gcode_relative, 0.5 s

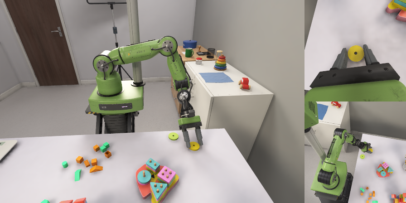R 309 415 20, 68 12 -72, 18 -98 0, 49. Camera 831 215 559, -86 2 -51, 4 100 -3

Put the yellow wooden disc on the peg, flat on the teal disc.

G91 G1 X7.6 Y-10.2 Z41.3 A0.0 B0.0 C-4.3 S39.7
